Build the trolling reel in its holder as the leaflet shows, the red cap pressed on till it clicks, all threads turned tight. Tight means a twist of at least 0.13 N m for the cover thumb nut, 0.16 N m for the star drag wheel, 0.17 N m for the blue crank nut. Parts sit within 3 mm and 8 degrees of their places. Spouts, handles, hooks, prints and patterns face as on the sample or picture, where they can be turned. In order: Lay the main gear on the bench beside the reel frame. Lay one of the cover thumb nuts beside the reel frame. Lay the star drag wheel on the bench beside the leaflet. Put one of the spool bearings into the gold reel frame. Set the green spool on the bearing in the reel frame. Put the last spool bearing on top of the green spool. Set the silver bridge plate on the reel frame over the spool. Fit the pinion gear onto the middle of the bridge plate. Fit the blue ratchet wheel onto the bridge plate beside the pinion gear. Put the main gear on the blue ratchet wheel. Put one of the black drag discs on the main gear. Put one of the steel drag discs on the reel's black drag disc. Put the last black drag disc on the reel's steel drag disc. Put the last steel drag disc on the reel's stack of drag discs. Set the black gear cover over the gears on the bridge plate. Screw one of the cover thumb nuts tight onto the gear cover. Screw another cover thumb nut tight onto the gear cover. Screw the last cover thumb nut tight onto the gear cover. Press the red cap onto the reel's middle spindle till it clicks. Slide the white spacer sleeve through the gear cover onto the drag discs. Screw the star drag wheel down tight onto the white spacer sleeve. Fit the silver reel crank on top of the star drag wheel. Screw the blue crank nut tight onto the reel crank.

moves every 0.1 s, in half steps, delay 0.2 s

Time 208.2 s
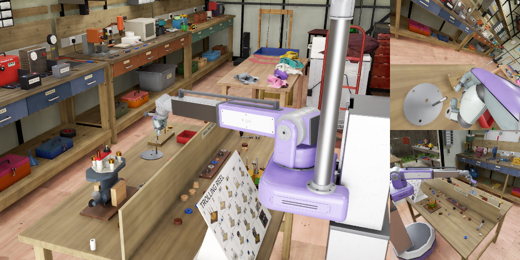C521 R453700750500600500470500595003t517532604i518564605m506536587r491531578l482532570e481647706

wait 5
R498514496
R493530496
R493538496
R497536498
R500532500
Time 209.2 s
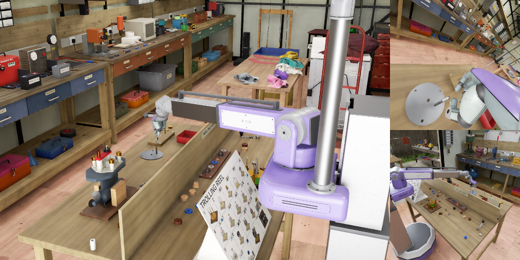C521 R452703749500600500469500595003t517532604i518564605m506536587r491531578l482532570e481649706

R500528500
R503518499
hold
hold
Rt500501500i500498499
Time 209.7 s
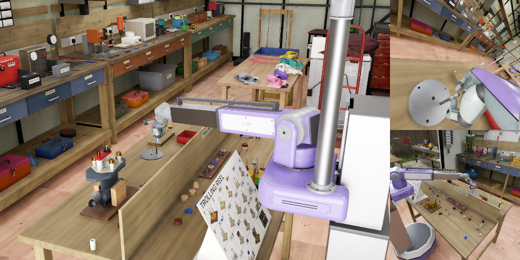C521 R451711749500600500469500595003t517532604i518564605m506536587r491531578l482532570e480656706

Rt500505500i500495499
hold
Ri501495499
Ri501495499
Rt500496500i501495499
Rt500496500i500495499
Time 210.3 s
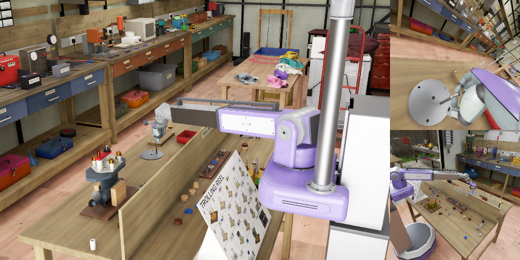C521 R451711749500600500469500595000t517536604i519560604m506536587r491531578l482532570e480656706

Rt500502498i500497498m500500499r500500499l501500500
R501498498t501509496i501494495m500498496r500499496l501500497
Ri501495496l502499496
Rt501508497i501493496m500498496r500499496
Rt501508497m500498496r500499496l502499496
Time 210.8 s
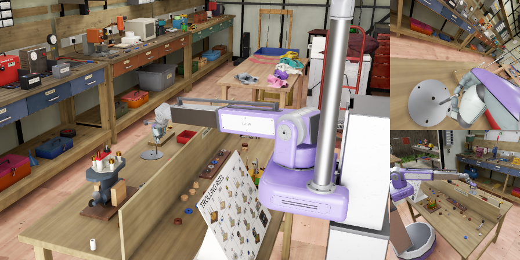C521 R451711749500600500469500595000t517536603i519555603m506536586r491531578l482532570e480656706

Ri502492495m500498496r500499496l501499496
Rt501508496m500499496r500499496
Ri502491494m500499496r500499496l501499496
Rt501508495m501499496r500499496
R501492498m501499496r500499496l501500497
